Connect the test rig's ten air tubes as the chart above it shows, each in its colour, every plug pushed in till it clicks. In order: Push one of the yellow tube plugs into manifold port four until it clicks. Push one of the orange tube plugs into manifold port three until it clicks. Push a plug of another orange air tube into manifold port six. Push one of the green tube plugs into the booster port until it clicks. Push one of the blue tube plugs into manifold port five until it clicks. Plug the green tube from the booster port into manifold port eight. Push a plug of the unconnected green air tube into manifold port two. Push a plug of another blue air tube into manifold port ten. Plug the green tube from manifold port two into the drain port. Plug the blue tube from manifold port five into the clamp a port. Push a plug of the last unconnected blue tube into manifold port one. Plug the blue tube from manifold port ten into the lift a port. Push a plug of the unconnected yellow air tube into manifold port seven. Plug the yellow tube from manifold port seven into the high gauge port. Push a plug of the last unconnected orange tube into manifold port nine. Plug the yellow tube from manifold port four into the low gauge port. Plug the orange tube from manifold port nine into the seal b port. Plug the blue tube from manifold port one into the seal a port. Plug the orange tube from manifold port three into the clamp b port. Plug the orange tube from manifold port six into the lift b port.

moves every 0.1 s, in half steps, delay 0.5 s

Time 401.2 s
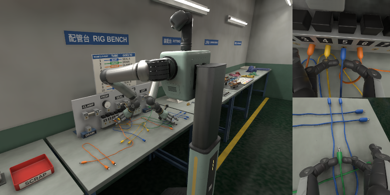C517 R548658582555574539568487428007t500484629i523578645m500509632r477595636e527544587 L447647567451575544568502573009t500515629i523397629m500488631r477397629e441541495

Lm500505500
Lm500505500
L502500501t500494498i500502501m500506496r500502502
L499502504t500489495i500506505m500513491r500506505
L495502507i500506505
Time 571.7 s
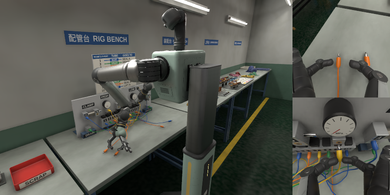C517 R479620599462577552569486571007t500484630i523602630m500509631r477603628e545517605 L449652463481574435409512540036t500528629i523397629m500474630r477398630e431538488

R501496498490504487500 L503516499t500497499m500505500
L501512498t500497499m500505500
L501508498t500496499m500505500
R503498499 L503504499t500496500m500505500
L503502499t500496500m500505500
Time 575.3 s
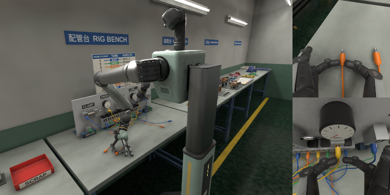C517 R479619601467581548569486571011t500482630i523601630m500510631r477603628e547516606 L452658463484574435409514539007t500516629i523420644m500491631r477405636e433544489

hold
Rt500502500
hold
Rm500499500
Rt500505499m500496500
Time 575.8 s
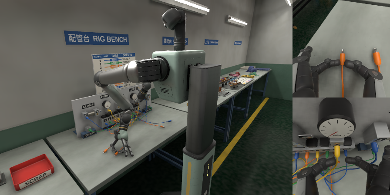C517 R479621601466580549569486571020t500479629i523603629m500517630r477603629e547517606 L452658463483574435409514539007t500516629i523420644m500491631r477405636e433544489

Rm500495500
Rt500505499m500495500
Rt500499500m500495500
Rm500495500
Rm500495500
Rm500495500
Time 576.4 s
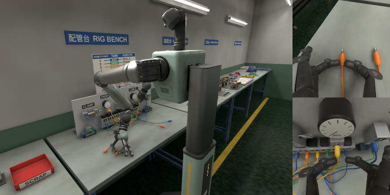C517 R479621601466580549569486571017t500481629i523603629m500516630r477603629e547517606 L452658463484574435409514539007t500516629i523420644m500491631r477405636e433544489

Rm500495500
Rm500495500
Rm500495500
Rt500503499m500498499
Rt500509496i500497503m500492494r500498502
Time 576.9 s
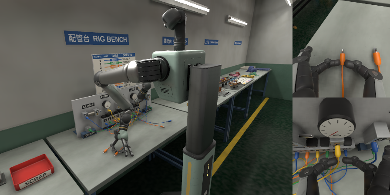C517 R479621601466580549569486571009t500482629i523603629m500509631r477603629e547517606 L452658463484574435409514538007t500516629i523420644m500491631r477405636e433544489

R498500499t500515492i500494505m500484487r500495504
R495502502t500516491m500481485r500492507
R493500506i500494505
R491498511t500516491i500494505m500479484r500494505
R488496514t500518489i500493505m500477481r500493505
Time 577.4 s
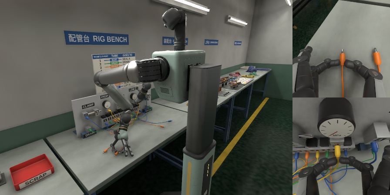C517 R479621601466580549569486571003t500482629i523603629m500502631r477603629e547517606 L452658463483574435409514539007t500516629i523420644m500491631r477405636e433544489

R484496517i500493505
R483496521501502503500r500495503 L498502499
R482496523i500495503r500495503
R486496518r500495503
Rr500494504
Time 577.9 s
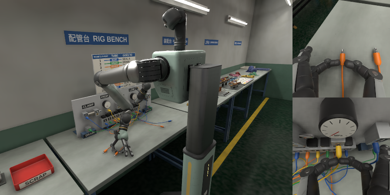C517 R479621601466581548568486572000t500485628i523596635m500501629r477596635e547518606 L453658463483574435409513538007t500516629i523420644m500491631r477405636e433544489

Ri500496502
hold
Ri500496502r500497501
Ri500497502r500498501 Li500495497m500526478r500496497
Ri500497501r500498501 Li500485491r500490492
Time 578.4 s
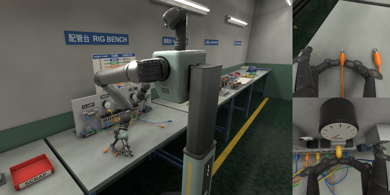C517 R478621602466581548568486572000t500485629i523587641m500501629r477589639e547518606 L453658463484574435409513538007t500516629i523420644m500491631r477406636e433544489

Rr500495503 Li500484490r500488489
Li500485489r500488489
Ri500497501 Li500488490r500495495
Lr500501501
Lr500504504
Lr500505505
hold
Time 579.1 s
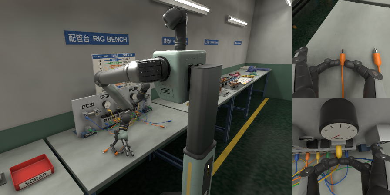C517 R478621602466581548568486572000t500485628i523580644m500501629r477588641e547518606 L452658463483574435409513538007t500516629i523409638m500491631r477400631e433544489

hold
hold
hold
L497502501
hold
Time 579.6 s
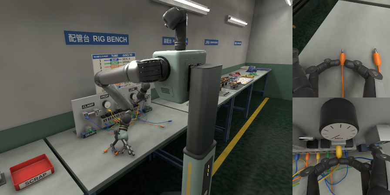C517 R478621602466581548568486572000t500485629i523578645m500501629r477586641e547518606 L452658463482574435409512539007t500516629i523397629m500491631r477397629e433544489

hold
R493496512t500516490i500502499m500480484r500498501
R499496504t500506497i500511495m500495494r500505496
R502496501t500494500i500519489m500516501r500513490 L499502502
R507492494500502500500t500487501i500522485m500524502r500516488
R519478484498506499500t500485501m500527502
R533466470494514500500m500517502r500508494
R547466465488532497500t500495500m500507500e484470487
R555476466483552495500e467454474 L500496500
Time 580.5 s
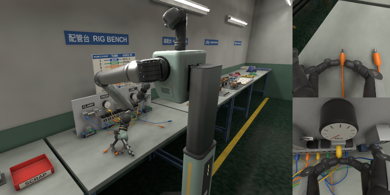C517 R478621602466580549568486572000t500485629i523580644m500500629r477587641e547518606 L452658463482574435409512539007t500516629i523397628m500490631r477400631e433544489

R560486468481564494500m500499500r500499501e460446465 L500476504503502499500
R567496473483566493500e466452467 L502446512503508497500
R574504478486568492500e474470474 L508416533508522490500
R578512482490570492500e478484480 L515396558514534486500
R585520487493570491500e484496487 L521394582517544485500
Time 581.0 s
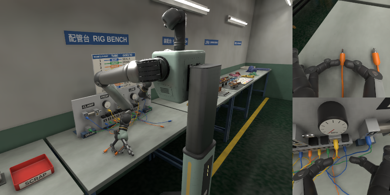C517 R484616597472583548577489563037t500472629i523602629m500527631r477603628e546514605 L452658463482574435409512539007t500516629i523397628m500491631r477400631e433544489

R589524488497568490500e491510496 L523402598517550485500e530388533
R593530490503568488500e489514496 L527414610516554487500e547388545
R596534491505568487500e491524501 L530426618515556489500e553406541
R600540493510568487500e501542513 L531440620515556491500e549432533
R604548494512566486500e509558521 L532450625514558493500
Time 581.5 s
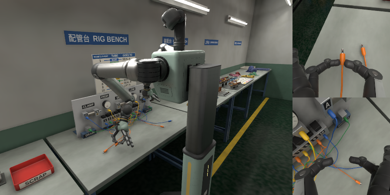C517 R503616590504590543599491508037t500472629i523602629m500526630r477603629e538503598 L453642471478579443417515553007t500516629i523397628m500491631r477400631e431529489

R607556496517564483500 L531462631514560497500
R607564496520562482500 L530470635514560502500
R598572498520556482500 L526482633513562505500
R582576499519546484500 L523490635514566508500
R550566499512526492500 L518502632514566512500
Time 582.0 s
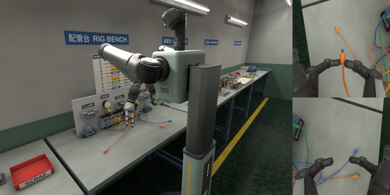C517 R528625587537587531583483447037t500472629i523602629m500526630r477602629e537509598 L460620501466589471455511589007t500516629i523397628m500491631r477400631e443503499

R525550497505510498500 L510510631515566517500e530524532
R508526497 L496518621513564520500e500556522
R501506496 L483524607512560524500e475574509
R497498497500498500500 L468526584511546522500e467566497
L461522564509532516500e466552488
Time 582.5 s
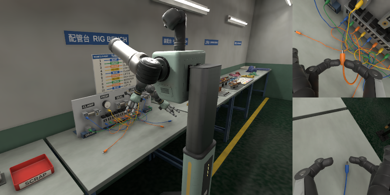C517 R556643587564575517541486410037t500472629i523602629m500526630r477602629e540530602 L467614539457590505512500599007t500516629i523397628m500491631r477400631e456496509

L463514543505518509500e465542484
L471508525e475528488
L484504509e486512492
L494500500e494506498
hold
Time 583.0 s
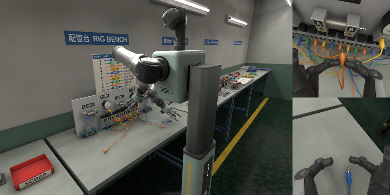C517 R559650587565574516536488408037t500472629i523602629m500526630r477602629e540537602 L466618571454580538563499578007t500516629i523397628m500491631r477400631e457509514

hold
hold
hold
hold
hold
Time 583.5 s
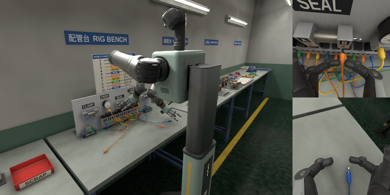C517 R559650587565574516537488408037t500472629i523602629m500526630r477602629e540537602 L459620579454577543569500573007t500516629i523397628m500491631r477400631e453515511

L501498496
R500498496 L503496493
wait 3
L498496499503504503500
L497494501504506506500
L497496501505504504500
L497498501
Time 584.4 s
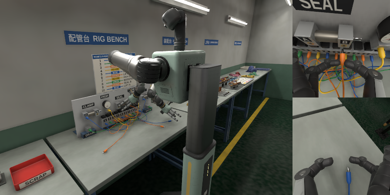C517 R559650587565574516537488408037t500472629i523602629m500526630r477602629e540537602 L460620578454577543569500573007t500516629i523397628m500491631r477400631e452514511

L495498502
L491498505
L491498505
L491498505
L488496508
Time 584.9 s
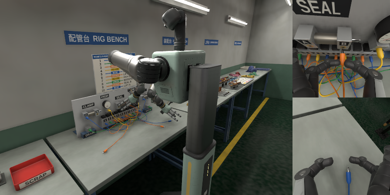C517 R559650587565574516537488408037t500472629i523602629m500526630r477602629e540537602 L459620579453575547571500571007t500516629i523397628m500491631r477400631e452514511

L485496511
R498498499
hold
hold
hold
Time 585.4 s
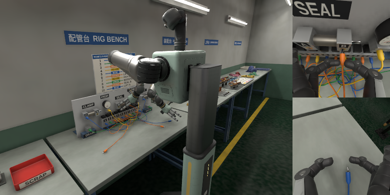C517 R559650586565574516537488408037t500472629i523602629m500526630r477602629e540537602 L458620580454575547571500571007t500516629i523397628m500491631r477400631e452514511

hold
L496496499
L506496490
L512498486500500500500
L515498484
hold
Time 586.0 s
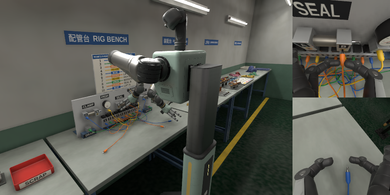C517 R559650586565574516537488408037t500472629i523602629m500526630r477602629e540537602 L458620580454575547571500570007t500516629i523397628m500491630r477400631e452514511

hold
hold
hold
hold
hold
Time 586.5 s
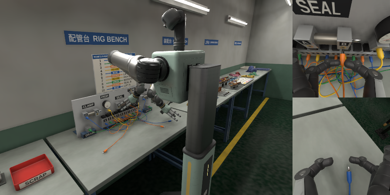C517 R558650587565574516537488408037t500472629i523602629m500526630r477602629e540537602 L459620579454575547571500571007t500516629i523397628m500491631r477400631e452514511

L500500500500502500500
L497502503
L494502504
L494500504
L493498506
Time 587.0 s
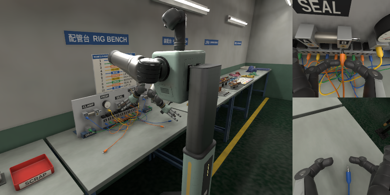C517 R559650587565574516537488408037t500472629i523602629m500526630r477602629e540536602 L460620578453575547571500571007t500516629i523397628m500491631r477400631e452514511

L491498505
L495498502
hold
hold
L494496504500496500500
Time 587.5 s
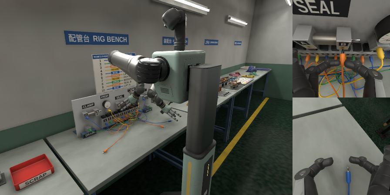C517 R559650586565574516537488408037t500472629i523602629m500526630r477602629e540536602 L459620580454575547571500570007t500516629i523397628m500491631r477400631e452515511

L488496508500494500500
L485494511
L484496513
L479494515502498501500
L476494516
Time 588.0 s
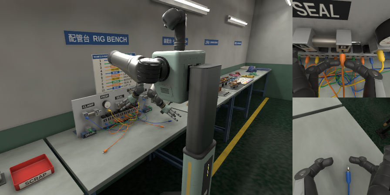C517 R559650586565574516537488408037t500472629i523602629m500526630r477602629e540536602 L458620581454575547571500570007t500516629i523397628m500491631r477400631e452515511

L479494515r500499499
L480494513
Li500503503
Li500505505
hold
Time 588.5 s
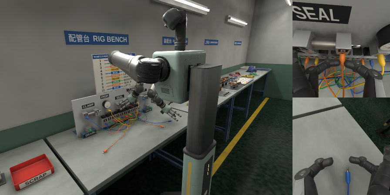C517 R559650586565574516537488408037t500472629i523602629m500526630r477602629e540537602 L456620583453576546570500572007t500516629i523397628m500491630r477400631e452515511

Li500505505
R498498499 Lt500487492i500501501m500521485r500499499
R490488492500502500500 L489494506t500495498m500508496
R480482481500504500500 L496494500t500501500i500499499m500501500r500499500
R464492462500506500500 L499494497i500499499m500499500r500499499
R454506449500508500500 L505492493t500502500
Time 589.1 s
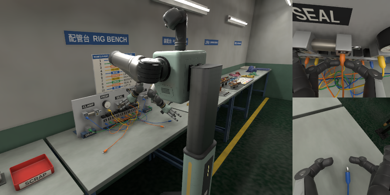C517 R559650586565574516537488408037t500472629i523602629m500526630r477602629e540537602 L456620583453576545569500573007t500516629i523396628m500490630r477400632e452516511

R464518455 L515478480499498497500i500499499m500499500
R479524472e470524473 L528466464497490492500t500504500m500497500r500500501
R493518486500502500500 L532466448494470483500t500506500i500500499m500492500r500499499
L524476434491450475500t500509501m500489500r500498498e508478501
L512490421489440474500t500510500m500487500e518460503
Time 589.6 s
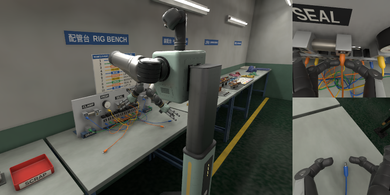C517 R554648583565574514534488407037t500472629i523602629m500526630r477602629e538536600 L456620583452575545568500573009t500516629i523397628m500490631r477401632e452515512

L502500410487434478500i500498499r500496496e513468501
L489510399488432482500t500504500i500498498r500496496e500478494
L480518389487432484500t500501500i500496497e490486487
L474524377486430488500i500498498e483488483
L467530373486430492500i500499499e470508477
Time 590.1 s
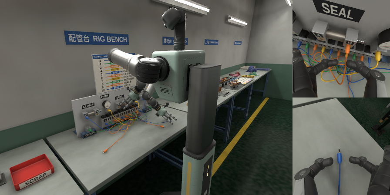C517 R549653576566574512531488406037t500472629i523602629m500526630r477602629e532541595 L461613572453582532551495586020t500522629i523399630m500484631r477401633e453510511

L464534371484434498500e468510477
L461536368483438500500i500498498e466516473
L458538373485444505500r500496496e459528468
L458542373484448507500e454542464
L455544372484450509500e452548459
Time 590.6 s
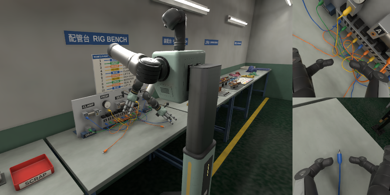C517 R549653576566574512531488406037t500472629i523602629m500526630r477602629e532540596 L458617544459591495491501600036t500528629i523397628m500474631r477402633e452503508

L455546376483452510500e457550461
L454552378482454512500r500496496
L456556383483458515500
L461562394483462515500
L466566409486468514500
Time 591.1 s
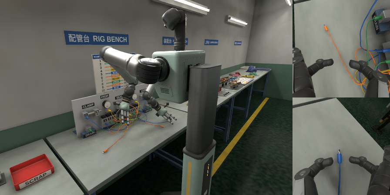C517 R549653576566574512531488406037t500472629i523602629m500526630r477602629e532541596 L448627510470588462439513578036t500528629i523399631m500474631r477402633e441509499

L477558439493480508500r500496496
L490544470
L498524488
L501506496
Lr500496496
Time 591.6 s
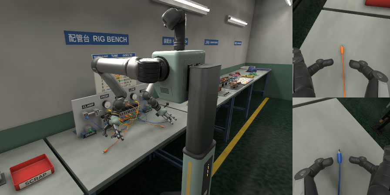C517 R548652576566574512531488406037t500472629i523602629m500526630r477602629e532540596 L435642478481577439412514544036t500528629i523399630m500474631r477402633e431525489

hold
hold
hold
hold
R503500499 L502498501r500496497
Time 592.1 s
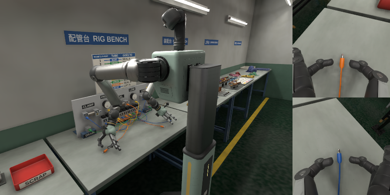C517 R548652576566574512531488406037t500472629i523602629m500526630r477602629e532540596 L432652469484574434407512536036t500528629i523399630m500474631r477403634e429535486

R504500500 L503498503
hold
Lr500496496
hold
Lr500496497
R503500499t500504500m500497500
R503506499t500505500m500495500
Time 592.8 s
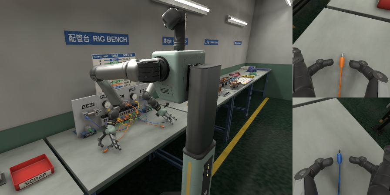C517 R549653576566574512531488406037t500472629i523602629m500526630r477602629e532541596 L432652469484574435408512536036t500528629i523399630m500474631r477401633e429535486

R504512500 Lr500499499
R503516499t500504500m500495500
R502518501m500495500
R500518500t500503500m500495500
R501516498t500503499m500495500
R501512498t500504499m500495500
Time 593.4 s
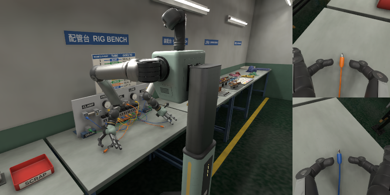C517 R549654576566574512531488406031t500475629i523602629m500523630r477602629e532541596 L432652469484574435408512536036t500528629i523399630m500474631r477397629e429535486

R503506499m500495500
R503504499t500504500m500495500
Rt500504500m500495500
Rm500495500
Rt500504501m500495500
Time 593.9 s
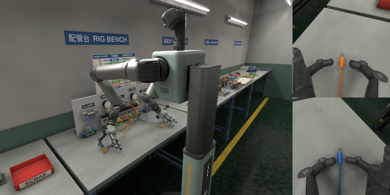C517 R549658576566574512531488406020t500479629i523602629m500516630r477602629e532545594 L432652469484574435408512536036t500528629i523399630m500474631r477398629e429535486

Rt500502499i500499501m500495497
Rt500508495i500497503m500486490r500497502
Rt500514491i500494505m500477482r500494505
Rt500515490i500494505m500476481r500493505
Rt500517490i500494505m500474480r500494505
R503502499i500494505r500494505
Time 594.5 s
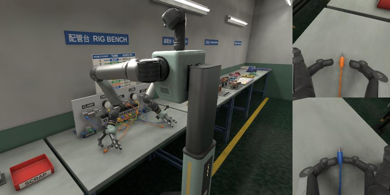C517 R549659577566574513531488406009t500483629i523602629m500510631r477602629e532546594 L432652469484574435408512536036t500528629i523399630m500474631r477398629e429535486

Ri500493505r500494505
Ri500493504
Ri500510491r500507493
Rr500510491
Rr500511490
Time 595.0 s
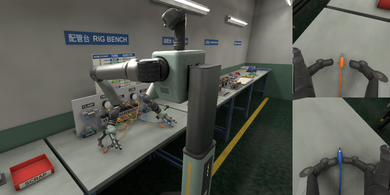C517 R549659576566574512531488406008t500484628i523596634m500509630r477598633e532546594 L432652469484574435408512536036t500528629i523399630m500474631r477398629e429535486

Rr500506495
Rr500498502
hold
hold
hold
